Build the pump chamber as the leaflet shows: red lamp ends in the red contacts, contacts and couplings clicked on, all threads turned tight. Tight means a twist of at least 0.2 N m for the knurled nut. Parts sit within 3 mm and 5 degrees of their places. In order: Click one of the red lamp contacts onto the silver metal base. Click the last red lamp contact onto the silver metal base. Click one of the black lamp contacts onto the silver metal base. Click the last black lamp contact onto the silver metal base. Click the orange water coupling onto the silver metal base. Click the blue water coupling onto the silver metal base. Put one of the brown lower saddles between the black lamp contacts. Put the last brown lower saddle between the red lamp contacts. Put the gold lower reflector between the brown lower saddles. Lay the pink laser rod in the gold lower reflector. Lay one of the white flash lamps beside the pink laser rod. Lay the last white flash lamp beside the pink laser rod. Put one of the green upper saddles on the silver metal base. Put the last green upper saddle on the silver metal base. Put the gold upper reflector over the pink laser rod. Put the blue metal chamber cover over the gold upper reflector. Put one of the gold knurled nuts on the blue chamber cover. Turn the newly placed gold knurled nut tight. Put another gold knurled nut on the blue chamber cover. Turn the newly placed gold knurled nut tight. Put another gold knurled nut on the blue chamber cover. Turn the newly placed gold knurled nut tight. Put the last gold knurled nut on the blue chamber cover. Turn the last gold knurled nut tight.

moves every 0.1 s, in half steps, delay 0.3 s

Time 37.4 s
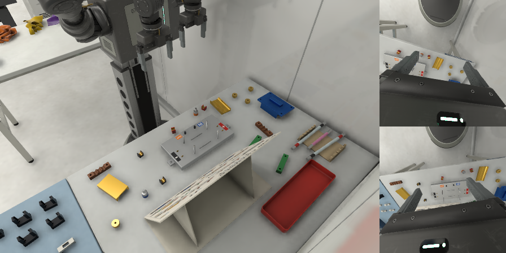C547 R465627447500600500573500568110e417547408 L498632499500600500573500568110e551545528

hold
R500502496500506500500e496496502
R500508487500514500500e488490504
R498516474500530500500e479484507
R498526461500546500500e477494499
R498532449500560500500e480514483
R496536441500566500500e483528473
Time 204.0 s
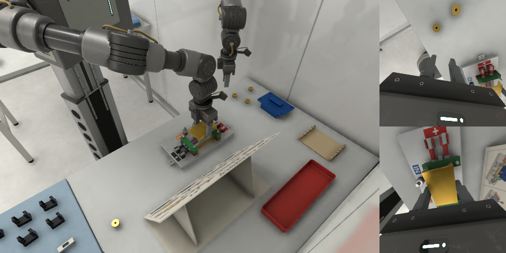C547 R506682413501600501563500423059e456582391 L535672475500600500502500400032e529575529

R493480490498502501500
R492498484499502503500
R490520480499502503500
R493526486498502501500
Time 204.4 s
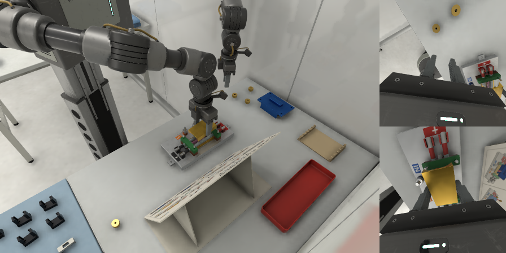C547 R506680413500600500563499423059e456580390 L535672475500600500502500400032e529575529

R496518493
R499508498
hold
hold
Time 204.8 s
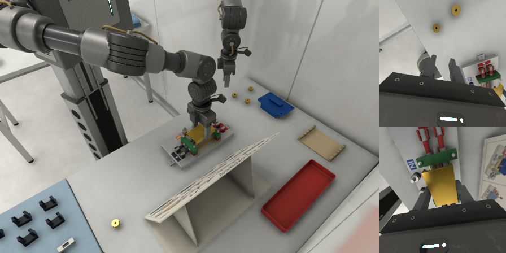C547 R504683409499600499562499422059e456583389 L535672475500600500502500400032e529575529

R498500501
hold
R500506500499502503500
R501514502
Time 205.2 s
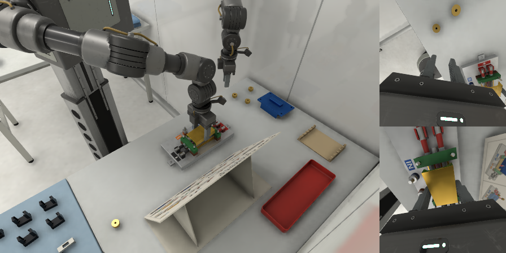C547 R504684409499600498562499422059e456583389 L535672475500600500502500400032e529575529

R500524504499500503500
R499528503
R500522500e497528506
R499512498
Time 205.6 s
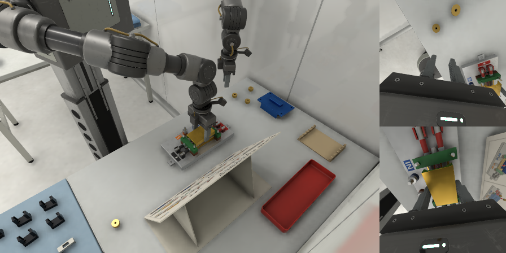C547 R504686409498600498561500421059e456586392 L535672475500600500502500400032e529575529

R499508498
hold
hold
hold
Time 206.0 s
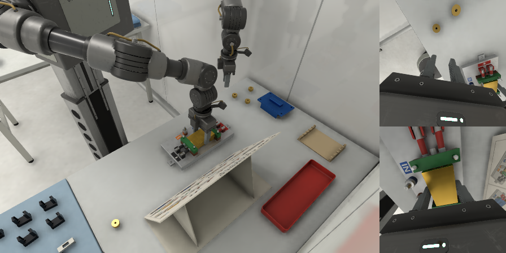C547 R504690410497600497562500421059e456590394 L535672475500600500502500400032e529575529

R500502500502500499512
R500500500
hold
hold
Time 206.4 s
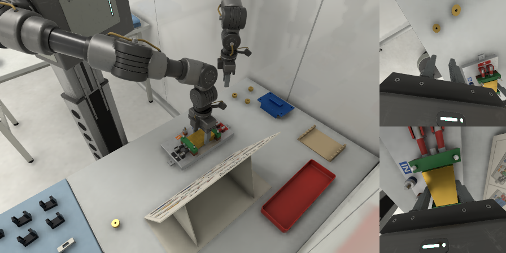C547 R504690410497600497562500421059e456590394 L535672475500600500502500400032e529575529

hold
hold
hold
R500490500 L514502497498506496508
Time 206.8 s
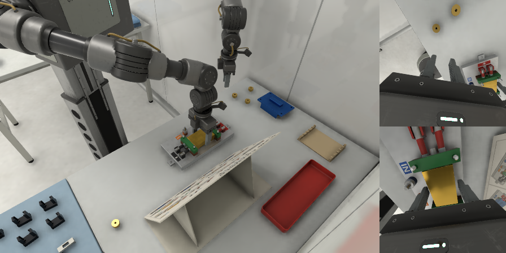C547 R504690410497600498562500421071e456590394 L535672475500600500502500400032e529575529

R498480496 L534504491496516493500
R491464487 L561506484493530486500
R478454475502502499500 L585508476490540480500
R466448457502504499500 L601510472490546476500
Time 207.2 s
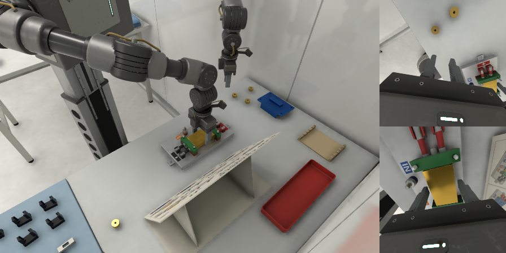C547 R504688409497600498562500421071e456588392 L539672474502600498497498400040e529576529

R454450443500506500500 L610512468489552474500
R448456435500506500500 L611510467486554473500e502510490
R443464430502506499500 L612510469485554472500e500512491
R440478428502506499500 L612508469485552472500e499520485
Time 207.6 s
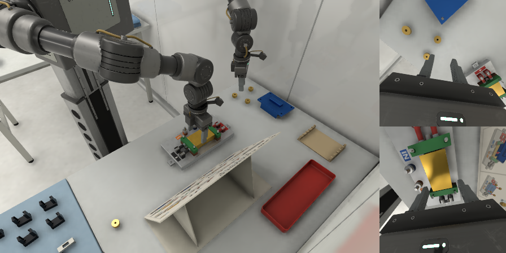C547 R498678401498600498560500420071e451579377 L559675469515598488464494407040e529577527

R437490422500506500500 L608510469486550473500e498532474
R435498419501506502500 L592516473488544477500e493536470
R435498419503506501500 L570520479491534482500
R436500420502506499500 L540520486494520488500
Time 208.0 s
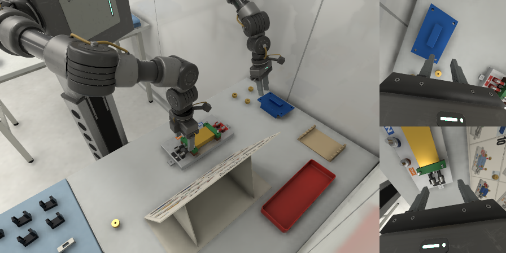C547 R485672386499600499556499417071e440574358 L582677462525592471431496428040e529581523

R437500422500506500500 L517516493496510493500
R438500424500506500500 L504508500
R438500424500506500500
R439500426500506500500
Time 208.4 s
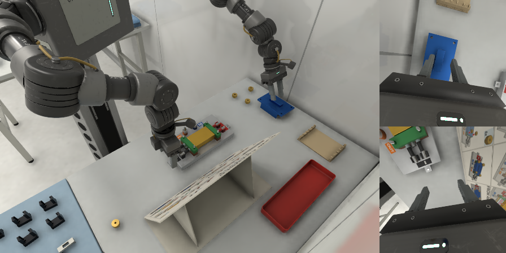C547 R472672368499600500552500415071e426573343 L592681459527588462419500441040e528588517

R443500430500506500500
R456500446
R474500466500502500500
R488500486
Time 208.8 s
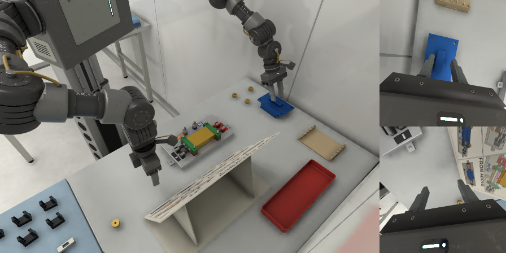C547 R459672353500600500548500412071e410572333 L592682459528588462419500442040e527589517

hold
hold
R500500500
L499500498
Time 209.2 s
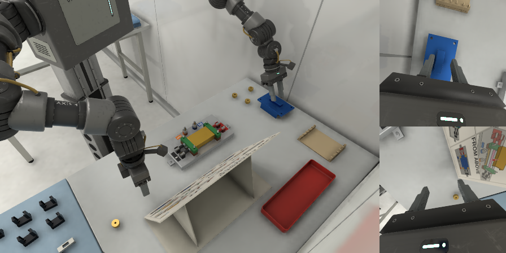C547 R455672348500600500548500412071e406572331 L592682459528588462419500442040e527589517

L501506502
L505514504500498500500
L505526504
L503532501
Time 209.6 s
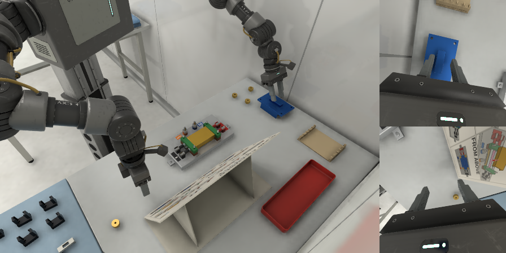C547 R455672348500600500548500412071e406572331 L593682459528588462419500442040e527589517

L501528502
L501516502500500500460
L500506500
hold
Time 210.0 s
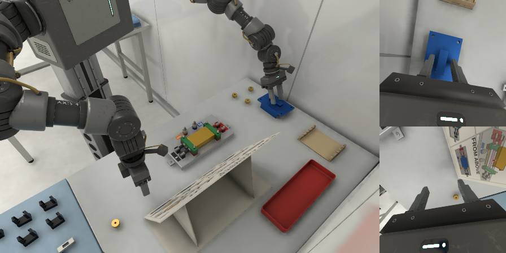C547 R455672348500600500548500412071e406572331 L593688460528588462419500441040e526594514

L498502501
hold
hold
L500502500
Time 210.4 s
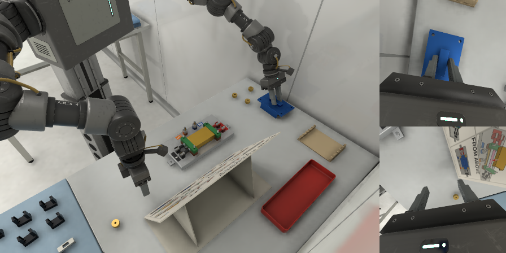C547 R455672348500600500548500412071e406572331 L593689460528588462419500441022e526595514

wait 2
L500492500
L496478497500502500500
L486456489500508500500
L469438480500518500500
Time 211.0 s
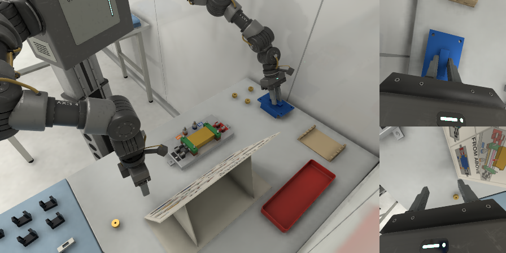C547 R455672348500600500548500412071e406572331 L593689460528588462419500441022e526595514

L446426470500530500500
L430424460498540501500
L422428455498544501500
L420436454500546500500e503454514
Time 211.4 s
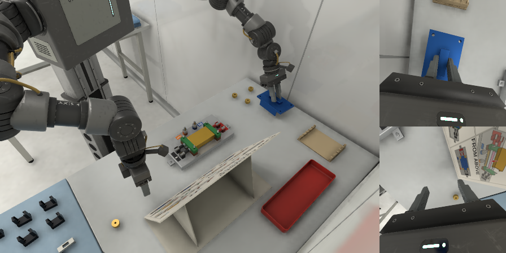C547 R456672348500600500548500412071e406572331 L589680457524588460414500449022e528584519

L412450449500546500500
L406466445498546501500
L403482444498546501500
L402490442500546500500
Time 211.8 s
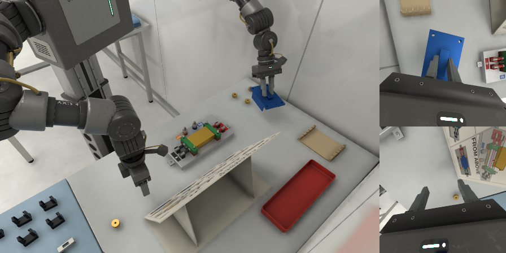C547 R455672348500600500548500412071e406572331 L572666447511588454402500478022e529574522

L401496443500546500500
L401498443500546500500
L401496443500546500500
L403496447501544502500
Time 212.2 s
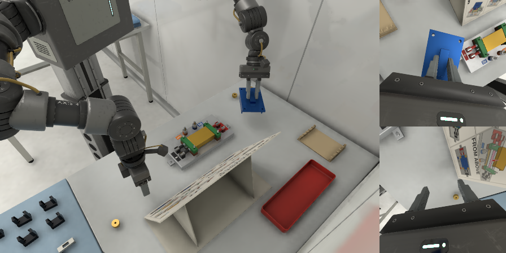C547 R455672348500600500548500412071e406572331 L552663436495588454401500512022e529570516

L401496448499544503500
L400496446498546501500
L403496447500546500500
L406498450500542500500
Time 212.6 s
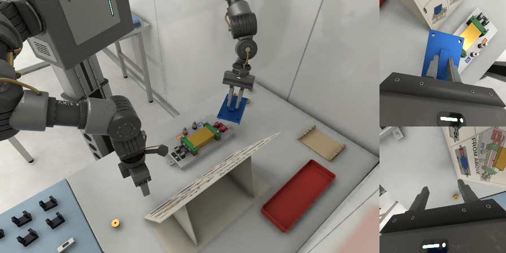C547 R455672348500600500548500412071e406572331 L531663424479589458410500544022e526569503

L419506457500536500500
L435518466500530500500
L461532482498518501500
L483540493498508501500
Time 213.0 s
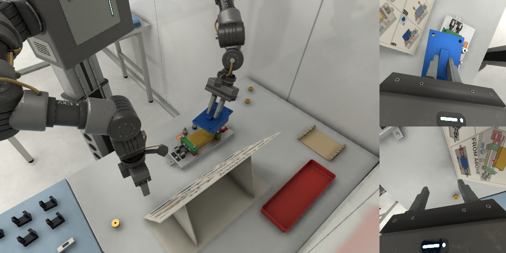C547 R455672348500600500548500412071e406572331 L511663412467588467429500571022e521569488

L498534501
L501522502
L501510502
hold
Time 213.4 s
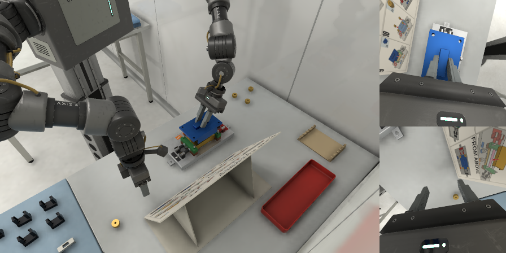C547 R455672348500600500548500412071e406572331 L503671408463588471438500579022e518574482

hold
hold
hold
hold
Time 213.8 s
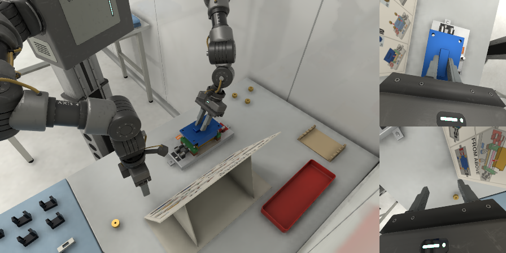C547 R455672348500600500548500412071e406572331 L503673408463588471438500579022e518576482

hold
L499496503
hold
hold
hold
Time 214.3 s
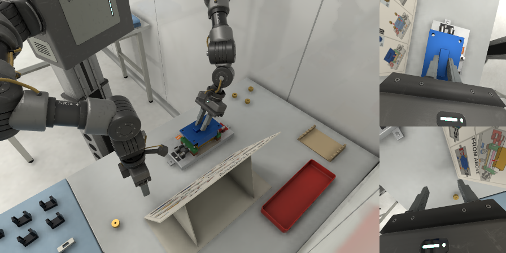C547 R455672348500600500548500412071e406572331 L503673408463588471438500579022e518575482

L500502500
L500508500
L500512500
L500514500
L501516502
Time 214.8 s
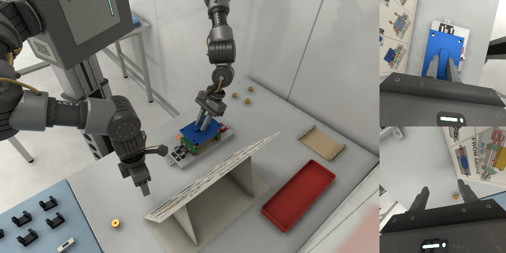C547 R455672348500600500548500412071e406572331 L504674409463588471438500579022e518576482

L501516502
L500520500
L500526500
L500524500
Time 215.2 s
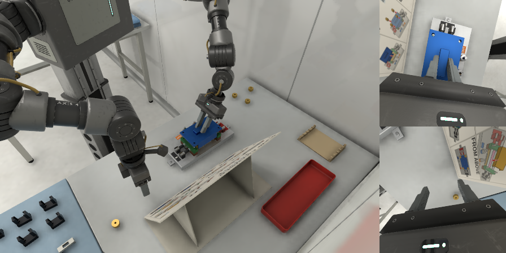C547 R455672348500600500548500412071e406572331 L504677409463588471438500579022e517579481

L501516502
hold
hold
hold
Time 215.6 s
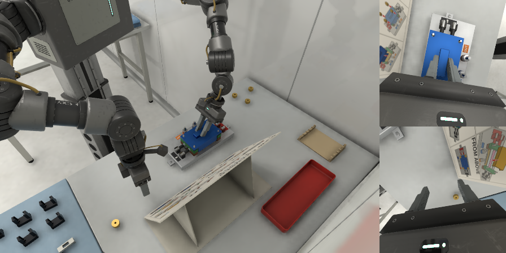C547 R455672348500600500548500412071e406572331 L504682408463588471438500579021e517583480

hold
L500500500503500496512
L502498499
hold
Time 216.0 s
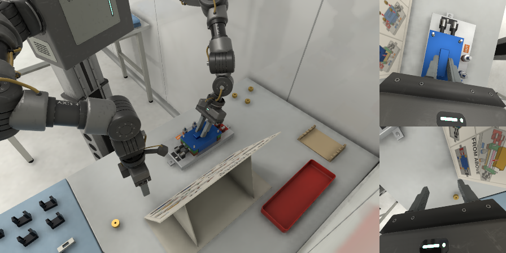C547 R455672348500600500548500412071e406572331 L504683409462587470438500579022e517583481

hold
hold
hold
hold
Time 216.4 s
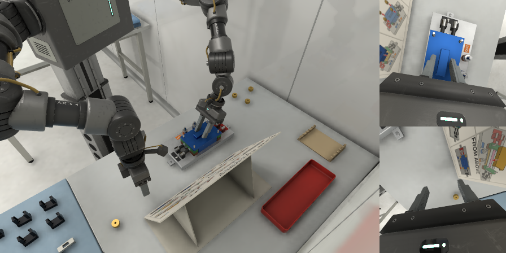C547 R455672348500600500548500412071e406572331 L504682408463588471438500579034e516583480

L499490503
L502480504500498500500
L509472509502488499500
L517470516504474498500e521482536
L530480527505458497500e528494553
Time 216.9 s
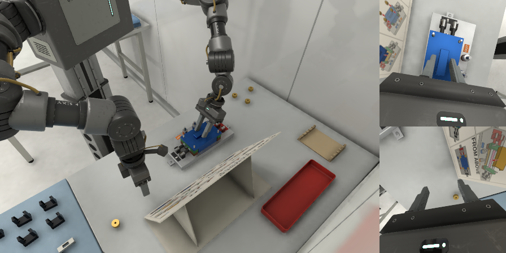C547 R455672348500600500548500412071e406572331 L504680409464588471438500578034e517581481

L543492539508446498508e528498558
L548498545510438497500
L548500545510436497500
L545502544510436497500
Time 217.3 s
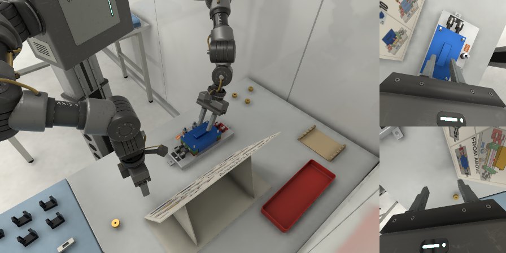C547 R455672348500600500548500412071e406572331 L510676414474590466418498557034e522579491

L546502546511436494500
L549500547512436496500
L547500548511436499500
L545502548510436502500
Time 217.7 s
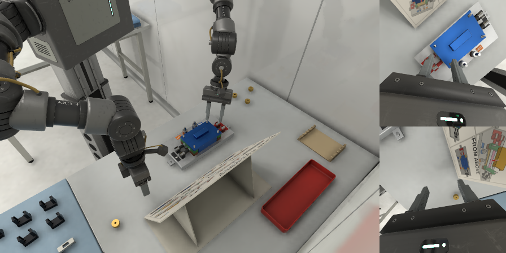C547 R455672348500600500548500412071e406572331 L520677424494593465401498513042e526579501

L545502548508436503500
L545500548509436504500
L544500549510434506500
L544500549510434506500
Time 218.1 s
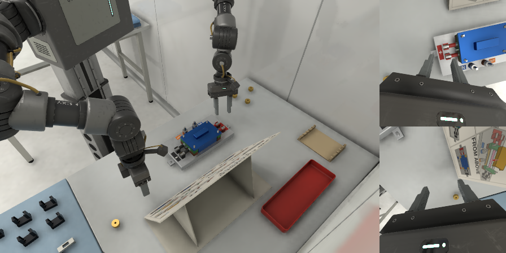C547 R455672348500600500548500412071e406572331 L531677434508596472406498465042e527579507

L544500549508436507500e502498508
L542500550508436507500e501498502
L539502549508436507500
L541502549508436507500
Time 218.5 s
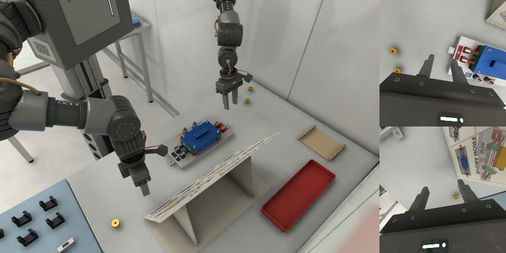C547 R455672348500600500548500412071e406572331 L540677445514598484434497425042e528580510

L538506548506436508500
L536512544502438508500
L536518544500438509500
L536522544498436510500
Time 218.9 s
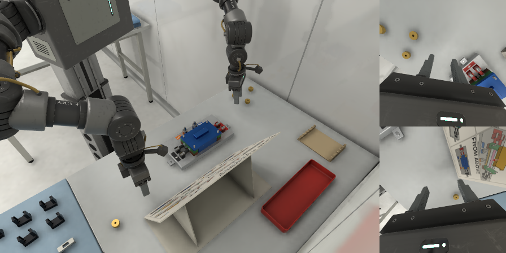C547 R455672348500600500548500412071e406572331 L549677456513599496476499403042e528581511

L534526543498436510500
L533528542498436510500
L532528540498438510500
L528530533499448507500
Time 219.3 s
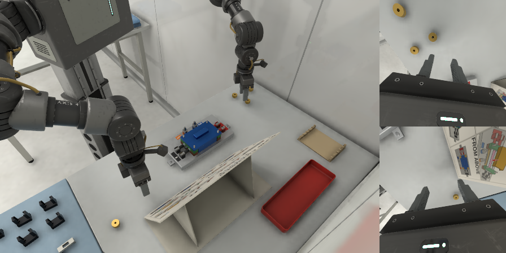C547 R455672348500600500548500412071e406572331 L556682465507600500523498403042e527586514

L522530525498460505500
L512526514499478503500
L505518506500492500500
L500510500
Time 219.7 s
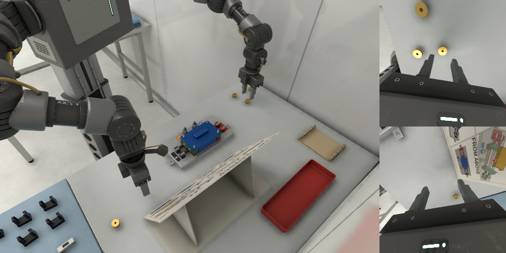C547 R455672348500600500548500412071e406572331 L562689472500600500559500419042e526593513

hold
L500500500500500500500
L500500500
hold
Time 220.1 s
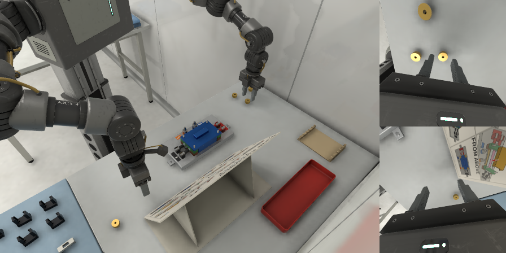C547 R455672348500600500548500412071e406572331 L563691473500600500562500422042e526594512

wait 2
L500508500
L500516500
L500526500
L501532502
L501526502
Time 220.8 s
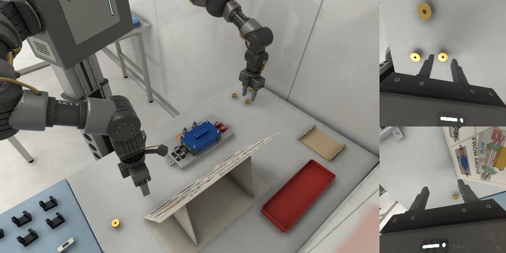C547 R455672348500600500548500412071e406572331 L563692473500600500562500422042e525596511

L500514500499500498460
L500506500499500498460
L501504502500500500460
L500502500
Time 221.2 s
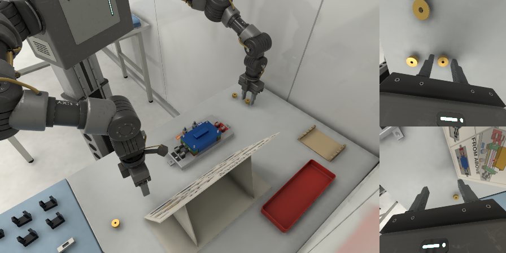C547 R455672348500600500548500412071e406572331 L563698473500600500562500421042e524599509

L500500500500500500474
hold
hold
hold
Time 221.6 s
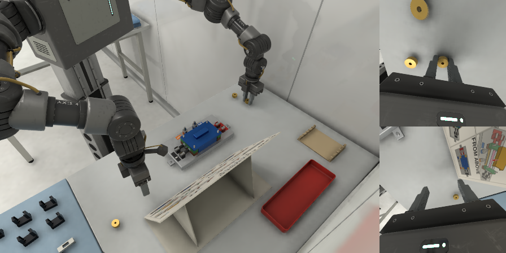C547 R455672348500600500548500412071e406572331 L563699473500600500562500421023e524599509

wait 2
L500492500
L496482497500498500500
L490468485500490500500
L478460471500478500500
L465462450500462500500
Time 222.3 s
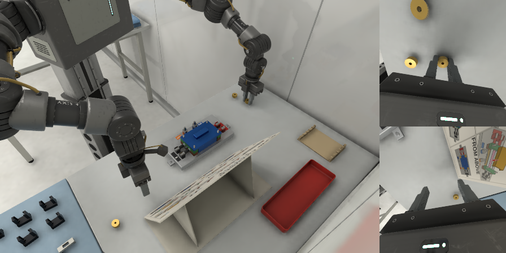C547 R455672348500600500548500412071e406572331 L563698473500600500562500422023e524598510

L453468432500450500500e500488470
L445474420501442502500
L441474416501438502500
L441474416500438500500
